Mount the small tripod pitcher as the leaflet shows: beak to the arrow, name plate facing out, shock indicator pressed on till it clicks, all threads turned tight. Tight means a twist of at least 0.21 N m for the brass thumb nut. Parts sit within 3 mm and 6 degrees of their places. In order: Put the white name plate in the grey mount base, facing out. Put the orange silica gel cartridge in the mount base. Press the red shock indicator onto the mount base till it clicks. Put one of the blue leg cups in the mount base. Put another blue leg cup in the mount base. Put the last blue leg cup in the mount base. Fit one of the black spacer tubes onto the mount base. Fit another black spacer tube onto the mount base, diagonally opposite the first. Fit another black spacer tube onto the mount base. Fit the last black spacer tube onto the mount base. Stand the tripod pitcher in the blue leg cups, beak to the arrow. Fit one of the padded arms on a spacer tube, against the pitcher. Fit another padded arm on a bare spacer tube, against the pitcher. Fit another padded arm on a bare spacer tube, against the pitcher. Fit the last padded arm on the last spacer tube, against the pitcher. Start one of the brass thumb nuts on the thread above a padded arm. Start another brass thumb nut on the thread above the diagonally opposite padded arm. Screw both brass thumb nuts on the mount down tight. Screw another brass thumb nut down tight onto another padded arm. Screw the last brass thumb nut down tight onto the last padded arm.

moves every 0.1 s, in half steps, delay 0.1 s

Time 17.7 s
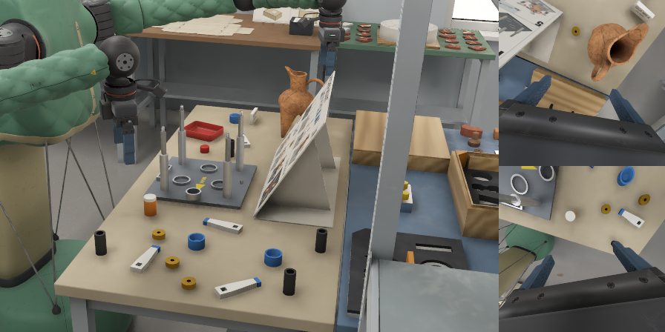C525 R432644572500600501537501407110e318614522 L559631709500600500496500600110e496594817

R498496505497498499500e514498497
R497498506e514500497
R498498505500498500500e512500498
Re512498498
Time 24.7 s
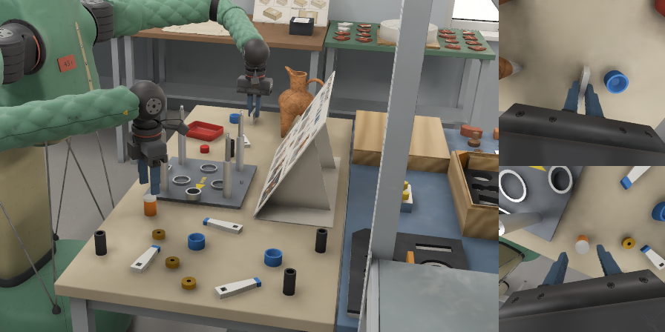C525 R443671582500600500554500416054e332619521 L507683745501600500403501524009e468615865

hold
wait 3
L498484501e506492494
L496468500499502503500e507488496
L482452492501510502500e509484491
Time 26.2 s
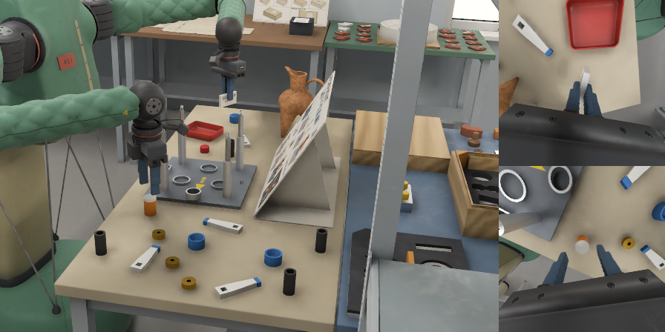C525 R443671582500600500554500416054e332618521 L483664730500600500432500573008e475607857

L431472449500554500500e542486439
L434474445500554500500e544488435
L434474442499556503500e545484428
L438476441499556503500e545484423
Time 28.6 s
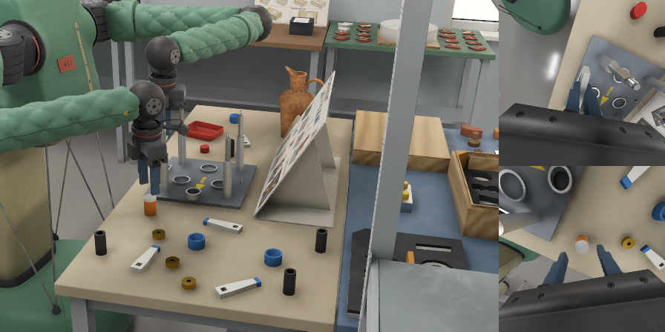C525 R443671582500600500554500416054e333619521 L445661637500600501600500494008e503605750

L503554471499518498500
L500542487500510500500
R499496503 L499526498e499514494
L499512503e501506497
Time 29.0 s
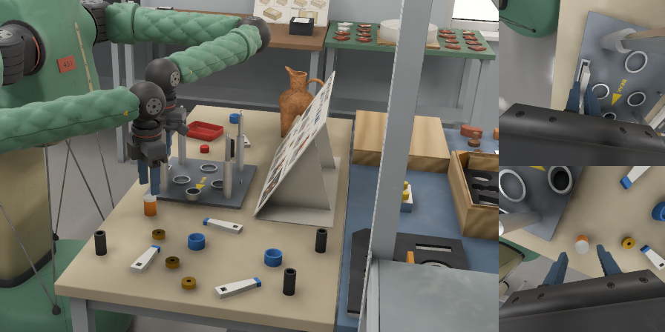C525 R443671582500600500554500416054e333619521 L446672631500600501598500482008e502613743

Le501504497
hold
hold
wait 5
L497508504
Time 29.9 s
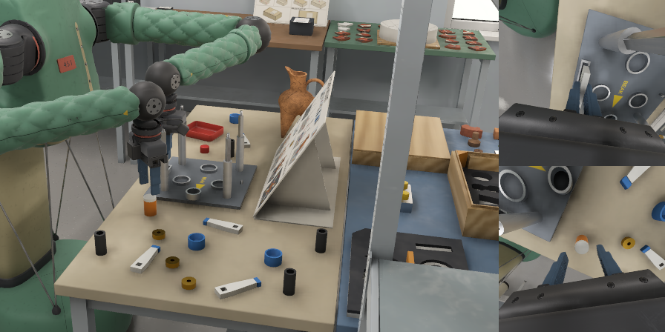C525 R443671582500600500554500416054e333619521 L446673631500600500598500482008e502613743

L497520504
L499526503
L498526501
L498522501499500498500
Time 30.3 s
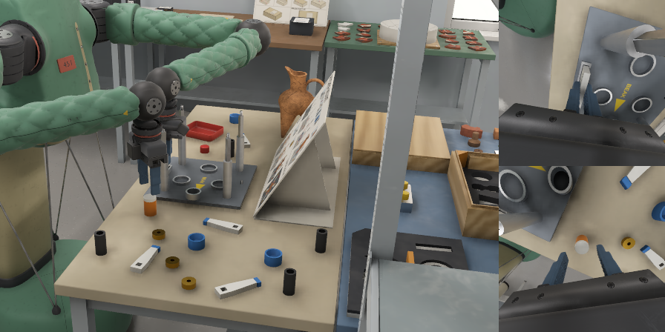C525 R443671582500600500554500416054e333619521 L446677631500600501598500482008e502615744

L499514503
L499506503
hold
hold
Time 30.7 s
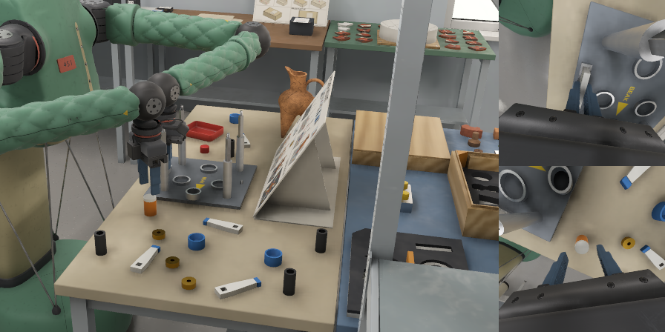C525 R443671582500600500554500416054e333619521 L446680631500600500598500482008e502617743

hold
R499510503498498501500 L499500503500500500512
R499526503
R498538501
R498542501
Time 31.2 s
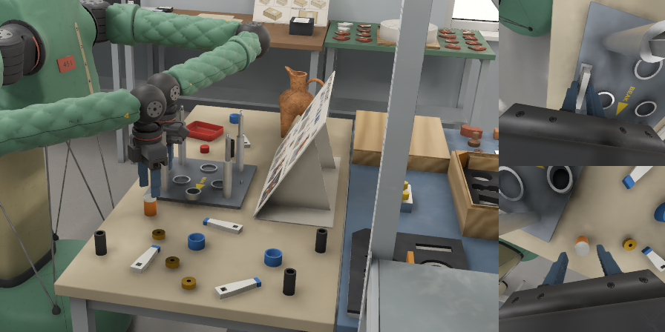C525 R443675582500600500555500416054e333620521 L446681631500600500598500482020e502617744

R496534502 L496496502
R499520503
R499508503
hold
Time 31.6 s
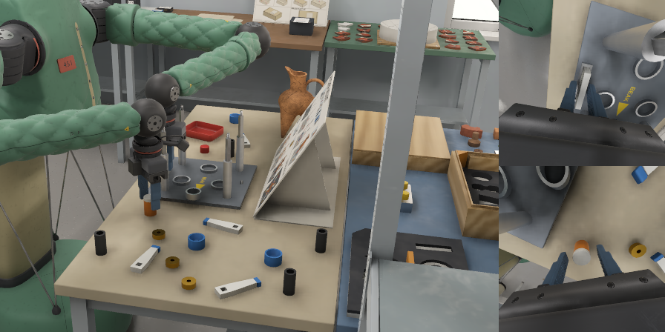C525 R443682582500600500555500416054e333622521 L446681631500600500598500482020e502617743

hold
R499496503500500500460
R498496501500500500460
R498496501500500500460
R499496503500500500462
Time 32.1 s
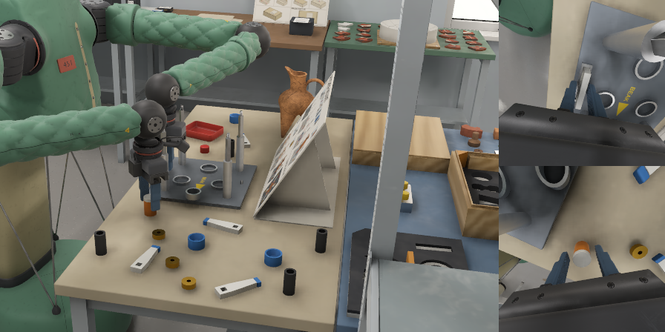C525 R443682582500600500555500416038e333622521 L446681631500600500598500482020e502617743

hold
hold
hold
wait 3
R498488501 L499484503
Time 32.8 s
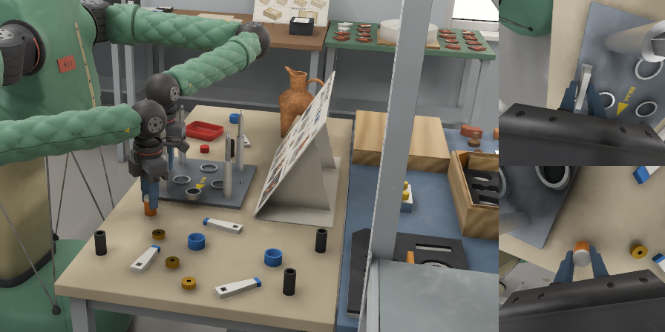C525 R443682582500600500555500416029e333622521 L446681631500600500598500482020e502617743

R499476503 L499466503
R504462507499498498500e514492501 L499438503
R508450511499496498500e521486500 L501412506498502501500
R518442515500492500500 L506392515498504501500
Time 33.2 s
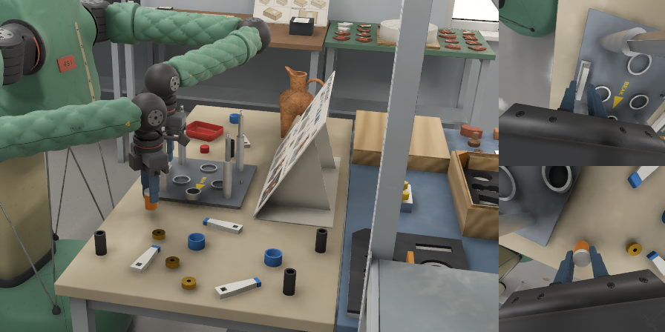C525 R444675583501600500556499417029e335620521 L446669631500600500598500482020e502611744

R526436522500490500500 L509382525496506502531
R537436530498486501500 L517380536494510501500e505446547
R546442539500482500500 L523390551492514502500
R553458544500478500500 L531410565490518503500
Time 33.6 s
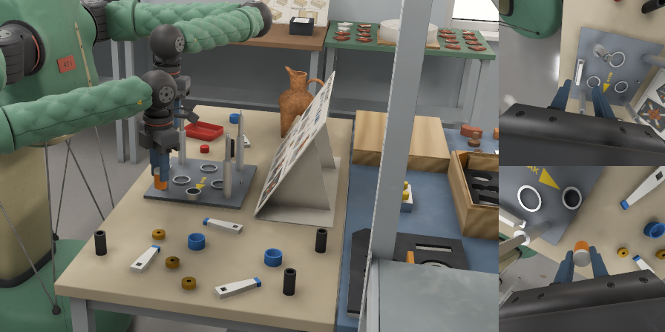C525 R451664588500600500563499422029e342618522 L449648637499600496597500476050e502602751

R557476546500476500500 L536436574487520505500
R561500549500474500500 L542472584485522506500
R557522546500476500500e580514518 L542508589485524506500
R542536534500482500500e558516514 L539540588487524505500
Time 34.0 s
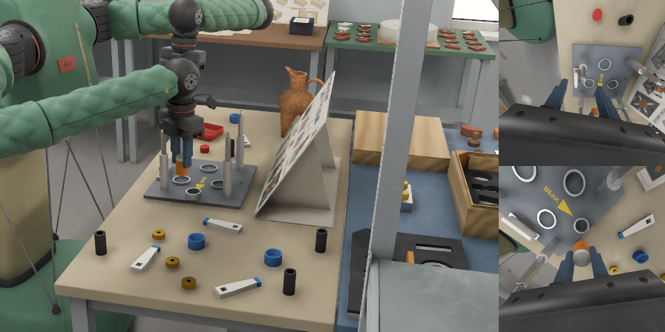C525 R464663598500600500577500436029e363620525 L458639655494599486592500460051e504604779

R525538521499488498500e535518510 L536564583488522507500
R509532509e516516505 L530584572489520506500
R502522504 L528594564491518505500
R499510503 L524600556491516505500e476576581
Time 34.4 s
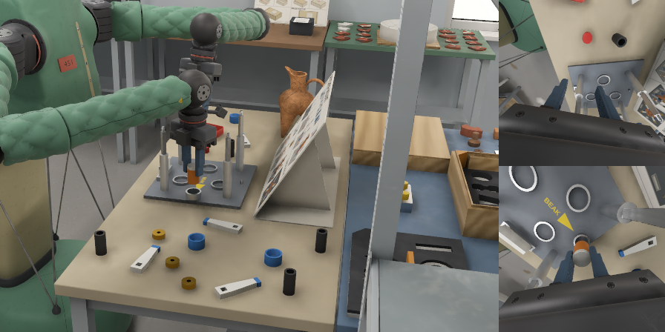C525 R468670601500600500580500440029e366621526 L464653668488597480585500448051e502615797

L521596548494512506500
L515584535496508505500
L510570526496506502500
L506546515
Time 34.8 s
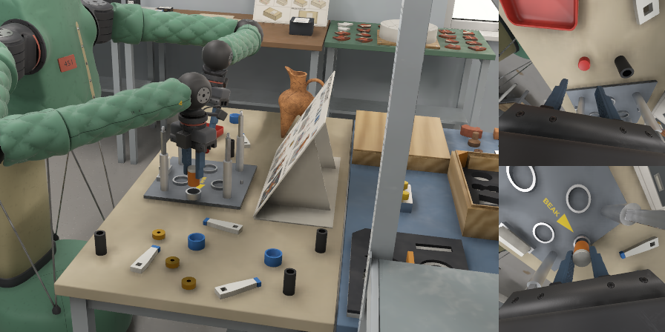C525 R468671601500600500580500440029e367622526 L469672677482596477581500441051e497629813

L502524508
L500510504500502500500
L499504503
hold
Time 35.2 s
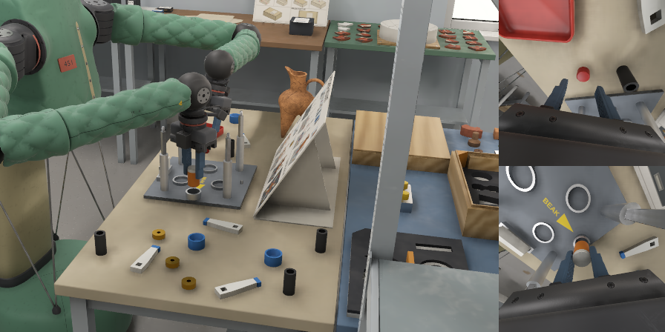C525 R468671601500600500580500440029e367622526 L469678679482596477580500440051e496634816

hold
L499496503
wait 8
R498504501
R498514501
R498520501
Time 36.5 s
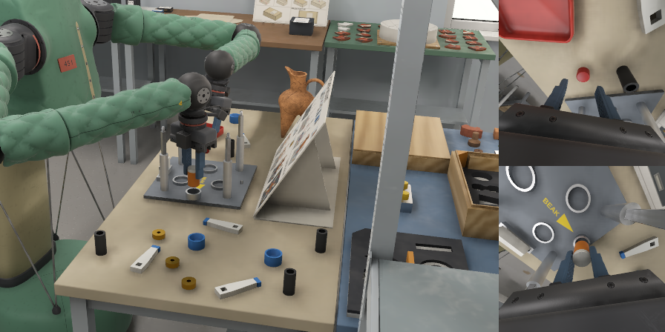C525 R468671601500600500580500440029e366622526 L469678679482596477580500440051e496634816

R496522502
R496522502
R499522503
R499516503
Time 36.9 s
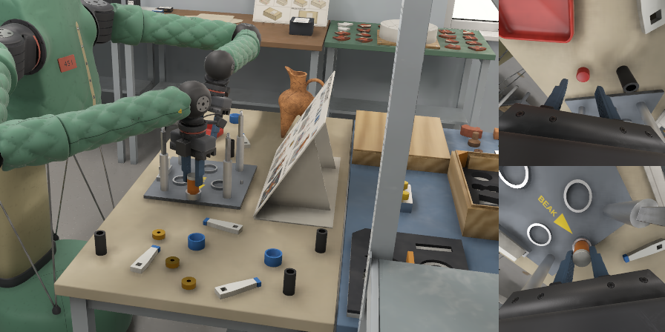C525 R468676601500600500580500440029e366624526 L469678679482596477580500440051e496634816

R499508503
hold
hold
R498498501500500500512 L499498503504504495500
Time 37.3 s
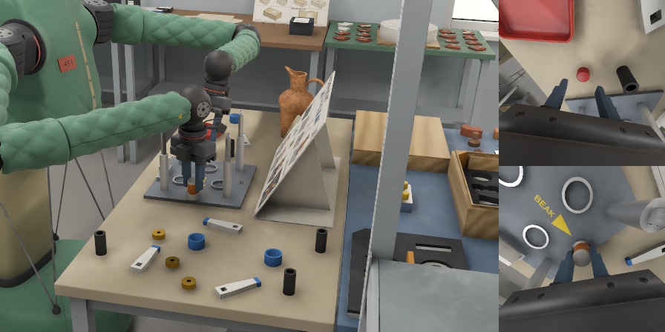C525 R468679601500600500580500440029e366625526 L469678679482596477580500440051e496634816

L497500504510510492500
L497502504516520484500
L498504505524528478500
L499500507528534471500e523458430
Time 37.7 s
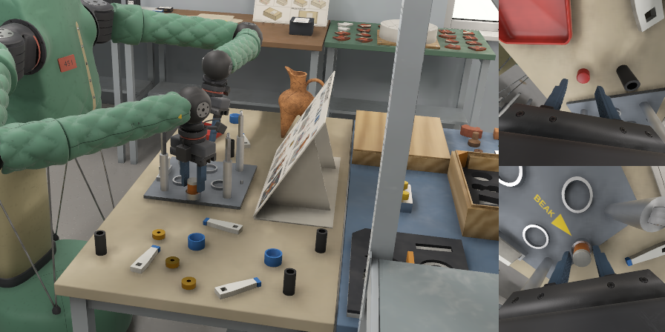C525 R468679600500600500580500440041e366625526 L469678679486598484575500434051e498632812

L499498507527534469500
L498498505524536469500
L500498504523536467500
L502496504519534464500
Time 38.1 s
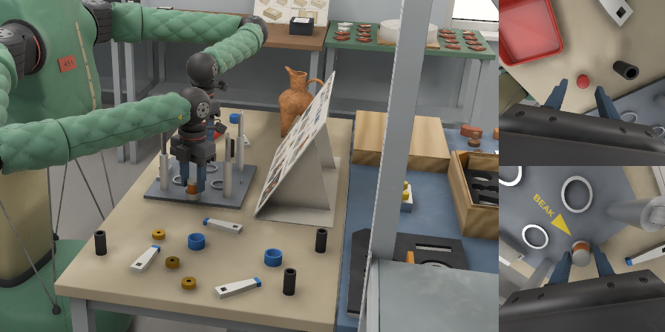C525 R468679600500600500580500440041e366625526 L469679680509599506553500415051e503620795

L503494501517534464500e509454441
L502496499515532465500
L502496499512528468500e504446450
R499496503 L500500500507520476500e502440462
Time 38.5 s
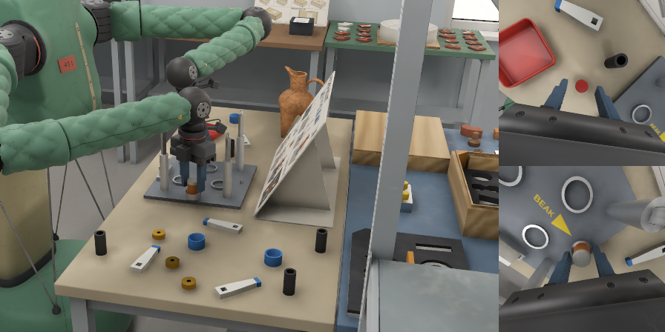C525 R468679600500600500580500440041e366625526 L470679680533594512534500406051e504613787

L500506500503514485500
L499524503502508492500e501496486
L501530502
L498528501
